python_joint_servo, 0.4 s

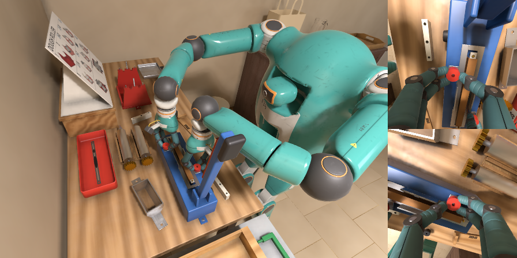R joints 87 34 -68 74 -98 89 -59, 538 -67 97, 0 0 -100, 43 -90 0, 15, tips 0 -17 145, 12 18 146, -12 14 145. L joints 83 37 -66 92 -101 92 72, 474 59 98, 1 0 -100, 100 4 1, 15, tips 0 20 145, 12 -15 146, -12 -11 146. Torso joints 474. Base. Camera 696 432 654, -34 -66 -67, -91 41 7
right.servo_j([1.517, 0.587, -1.192, 1.288, -1.713, 1.553, -1.024])
right.gripper.move(0.015)
right.move_thumb(0.000, -0.017, 0.145)
right.move_index(0.012, 0.018, 0.146)
right.move_middle(-0.012, 0.014, 0.145)
left.servo_j([1.443, 0.649, -1.144, 1.598, -1.761, 1.612, 1.254])
left.gripper.move(0.015)
left.move_thumb(0.000, 0.020, 0.145)
left.move_index(0.012, -0.015, 0.146)
left.move_middle(-0.012, -0.011, 0.146)
torso.move(0.474)
base.move(0.000, 0.000, 0.000)

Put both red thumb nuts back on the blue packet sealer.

right.servo_j([1.503, 0.569, -1.163, 1.269, -1.738, 1.576, -0.143])
right.gripper.move(0.001)
right.move_thumb(0.000, 0.003, 0.136)
right.move_index(0.012, 0.000, 0.140)
right.move_middle(-0.012, 0.003, 0.141)
left.servo_j([1.473, 0.668, -1.194, 1.605, -1.727, 1.573, 0.371])
left.gripper.move(0.001)
left.move_thumb(0.000, 0.000, 0.137)
left.move_index(0.012, 0.002, 0.139)
left.move_middle(-0.012, 0.000, 0.142)
